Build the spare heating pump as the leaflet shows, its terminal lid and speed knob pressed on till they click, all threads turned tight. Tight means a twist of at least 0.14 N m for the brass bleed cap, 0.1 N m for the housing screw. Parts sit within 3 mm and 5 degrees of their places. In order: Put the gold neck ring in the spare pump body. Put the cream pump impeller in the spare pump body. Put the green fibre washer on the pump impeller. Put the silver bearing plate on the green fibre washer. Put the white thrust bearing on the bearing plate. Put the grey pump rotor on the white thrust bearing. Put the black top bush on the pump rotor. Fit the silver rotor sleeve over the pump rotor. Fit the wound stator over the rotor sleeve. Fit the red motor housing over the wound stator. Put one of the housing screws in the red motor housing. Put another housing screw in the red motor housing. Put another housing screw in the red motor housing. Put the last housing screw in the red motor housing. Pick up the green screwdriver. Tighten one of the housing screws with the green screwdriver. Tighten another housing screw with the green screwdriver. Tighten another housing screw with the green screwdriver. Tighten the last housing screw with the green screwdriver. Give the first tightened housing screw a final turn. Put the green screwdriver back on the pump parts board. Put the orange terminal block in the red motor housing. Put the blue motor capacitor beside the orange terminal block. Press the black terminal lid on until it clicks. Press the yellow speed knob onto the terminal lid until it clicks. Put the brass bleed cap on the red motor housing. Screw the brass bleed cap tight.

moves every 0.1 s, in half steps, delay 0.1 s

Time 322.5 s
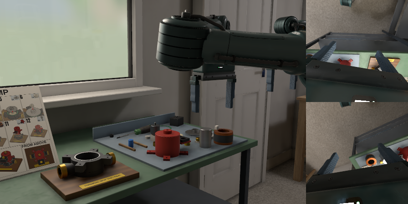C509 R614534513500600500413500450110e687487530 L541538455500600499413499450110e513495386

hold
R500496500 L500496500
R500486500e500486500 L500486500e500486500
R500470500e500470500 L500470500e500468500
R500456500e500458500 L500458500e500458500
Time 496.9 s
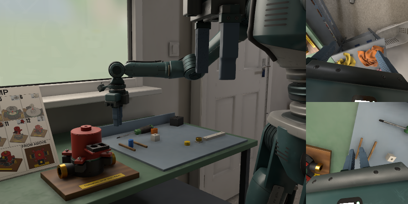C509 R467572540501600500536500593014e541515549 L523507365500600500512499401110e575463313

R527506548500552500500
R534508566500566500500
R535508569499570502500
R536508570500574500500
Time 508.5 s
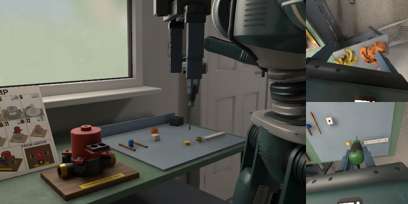C509 R542544564495600498569506572031e617508550 L512507366501600499513499401110e565463314

R428486442488472521500
R430486440483474520500
R431486439480474518500
R431486439481472516500
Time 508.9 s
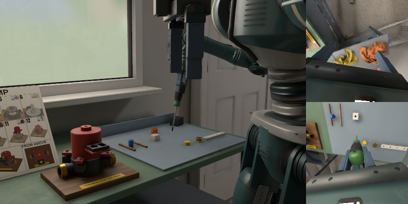C509 R527541551482597485551523583031e609511555 L512507366500600499513499401110e565463314

R427486436481470513500e437516526
R427486434482468512500
R425486432484468508500
R423484428487466505500
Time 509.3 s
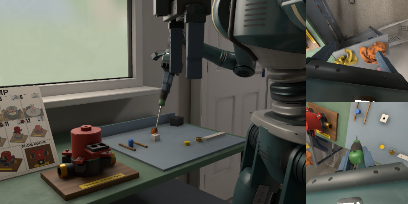C509 R511538538479592467529538588031e595514561 L512507366500600499513499401110e565463314

R420484429492466501500
R423486433497468500500
R434490444503472500500
R446492455506476499500e410456520
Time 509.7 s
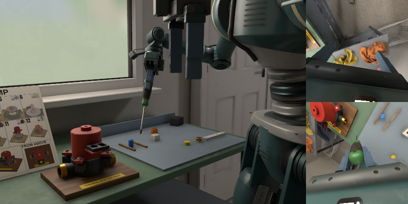C509 R495536523488590459507542591031e572507571 L512507366500600499513499401110e565463314

R452492461506480499500
R451492463507482500500e416500484
R451494463512480501500e414524466
R448494459514480500500
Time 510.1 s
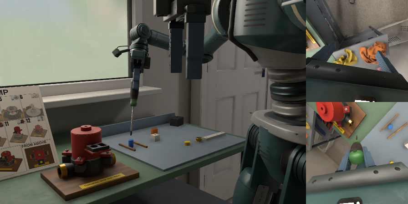C509 R484534515494593463493537593031e553500572 L512507366500600499513499401110e565463314

R442494457519478501500
R436492452522474501500e396496446
R433492450523472502500e398476447
R431492451525472503500e404466445
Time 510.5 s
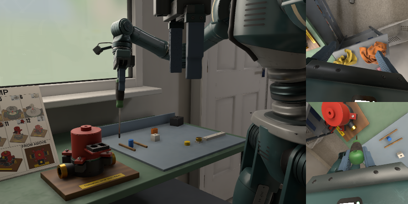C509 R472533505501597476476523594031e533504561 L512507366500600499513499401110e565463314

R433494450525472503500e410460441
R433494450524474505500e417448441
R441502456519476504500e433452445
R449506464515478503500e450460453
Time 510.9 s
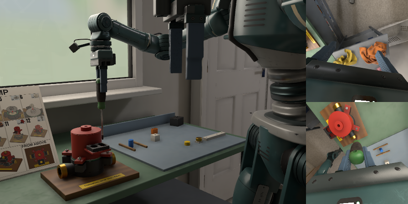C509 R458532494502600495457506590031e513496548 L512507366501600499513499401110e565463314

R469506478e471472472
R487502491502496501500
hold
hold
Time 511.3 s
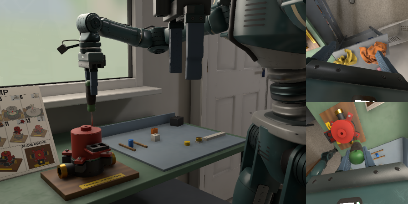C509 R452534490501600500450501586031e506490542 L512507366501600499513499401110e564463314

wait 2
R502500501
hold
R503500500
hold
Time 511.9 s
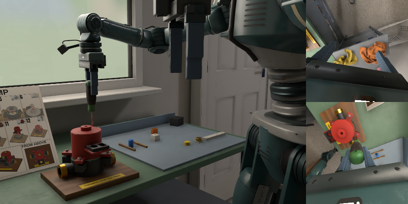C509 R452534491501600500450501586031e506490542 L512507366501600500513499401110e565463314

hold
hold
R500502503
R499506504
R499512504
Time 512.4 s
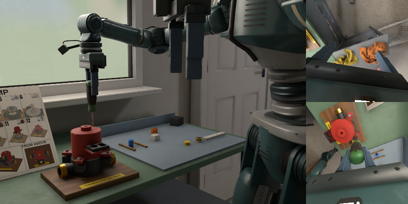C509 R453534491501600500450501586031e506490542 L512507366501600500513499401110e565463314

R499514502500508500500
R501508498500548500500
R501504498500594500500
R502506497500616500500
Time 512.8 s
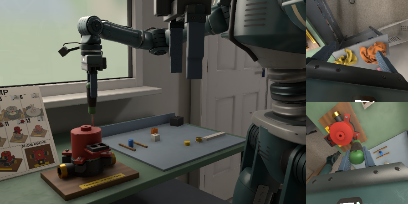C509 R453536491501600499471501596031e507491542 L512507366500600500513499401110e565463314

R500506497500622500500
R500506497501622498500
R498504496501622498500
R498504496502620501500
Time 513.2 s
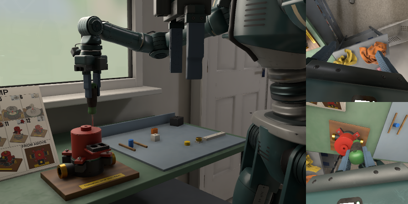C509 R453536490501600499555500583031e507494541 L512507366500600500513499401110e565463314

R497504498502622501500
R496504499500622500500
R496504499500622500500e501506496
R497504500502622501500e499494502
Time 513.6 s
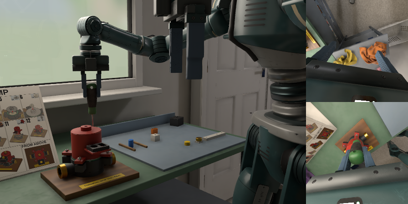C509 R452536490501600499599499511031e507498538 L512507366500600500513499401110e565463314

R497504500502624501500
R496504502500622500500e500504497
R496504502500622500500e498498499
R498504503500620500500
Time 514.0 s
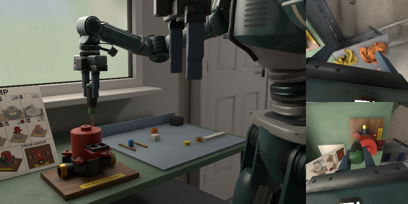C509 R451536490500600500571500430031e507498538 L512507366501600500513499401110e565463314

R498504503500622500500e499496502
R498504503502622501500
R499504504500622500500
R499504504500622500500e500498503
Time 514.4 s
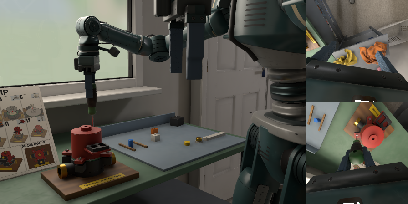C509 R451536490501600500491500400031e506497538 L512507366500600500513499401110e565463314

R501504506500622500500
R502502504500620500500e500498503
R502502504503620500500e500498503
R503502502501620498500e500498503
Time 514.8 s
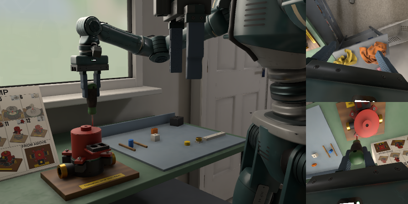C509 R451536491501600500417501444031e507498538 L512507366500600500513499401110e565463314

R503502502500622500500e501496506
R504496501502620501500
R502490501501606498500
R500490500501522498500e498496499
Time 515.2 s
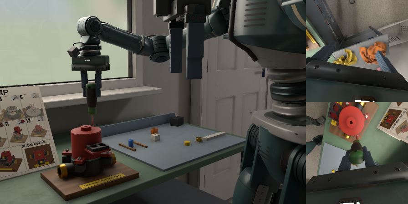C509 R452536491501600500404501527031e507498539 L512507366501600500513499401110e565463314

R498494499502432501500e495482507
R497498500502386501500
R496500499500378500500
R497500498498378499500
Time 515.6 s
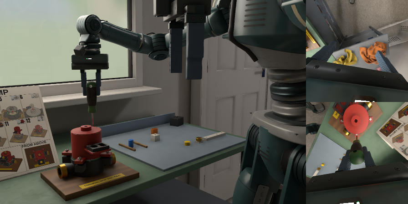C509 R451535491501600501402501482031e507496539 L512507366501600499513499401110e565463314

R498500496498378499500
R498498496500378500500e497480505
R500498497500378500500
R500498497500378500500
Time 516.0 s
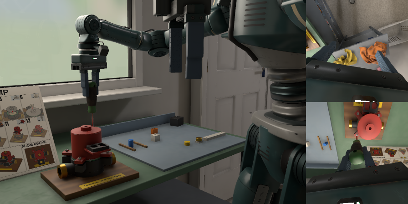C509 R451535491501600501453501412031e506492540 L512507366500600500513499401110e565463314

R500500497500376500500
R500500497500376500500
R502500497500378500500
R502500497500378500500e498484506
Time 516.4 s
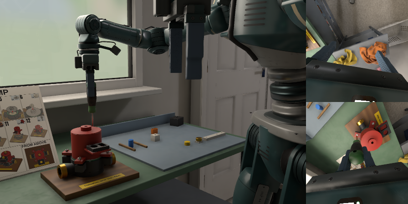C509 R451535490500600500540500408031e505490541 L512507366501600500513499401110e565463314

R504500498500378500500
R504498498502376501500
R504498498500376500500
R504500501500378500500
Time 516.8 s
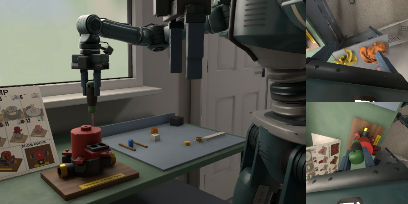C509 R452535489500600500596500474031e505487542 L512507366501600500513499401110e565463314

R503500502500376500500
R503498502500378500500
R503498502500378500500e499488504
R502500504500378500500
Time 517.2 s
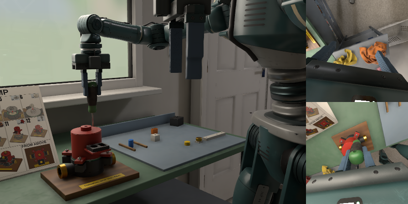C509 R452535490501600499581500559031e506486543 L512507366500600500513499401110e565463314

R500502503500376500500
R500506503500376500500
R500512503500394500500e499492502
R499508502500478500500
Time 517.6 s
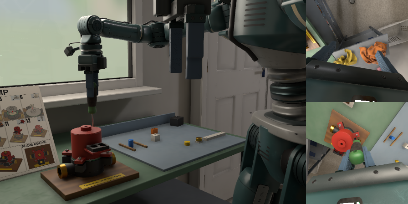C509 R453536490501600500505500600031e506485544 L512507366501600500513499401110e565463314

R500506500500566500500
R500504497500612500500
R500504497500622500500
R500504497500626500500
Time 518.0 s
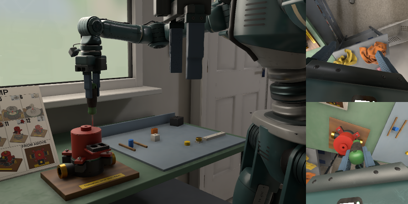C509 R453536490501600499548500588031e506485544 L512507366500600500513499401110e565463314

R497504498500626500500e498504496
R497504498500624500500
R496504499500624500500
R496504499500626500500
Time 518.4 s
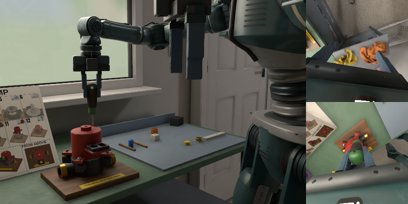C509 R452536490500600499599500517031e506486543 L512507366500600500513499401110e565463314

R497504500500626500500
R497504500502624501500
R496504502500624500500
R497504505500624500500e501510496
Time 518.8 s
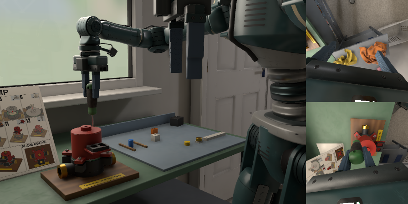C509 R451536490500600500575500433031e506489542 L512507366500600500513499401110e565463314

R497504505500626500500
R498504503500626500500
R499504504503624500500e501510496
R499504504502624501500
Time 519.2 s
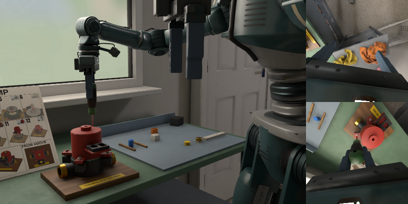C509 R451536490500600500494500400031e506492541 L512507366500600500513499401110e565463314

R501504506500626500500
R502504504500626500500
R502504504500624500500
R503502502500624500500e504512498
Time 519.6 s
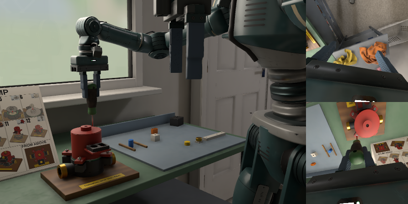C509 R451536491501600500418501443031e506494540 L512507366500600500513499401110e565463314

R503502502500624500500
R503502502500624500500
R503502500501614498500
R503502500503574500500
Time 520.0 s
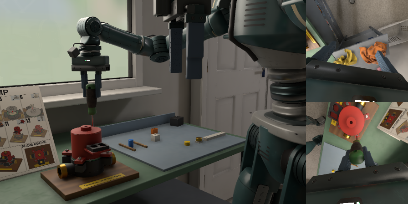C509 R452536491501600499404501528031e507498539 L512507366500600500513499401110e565463314

hold
R500502503500504500500
R499502502500500500500
R499500502500492500500
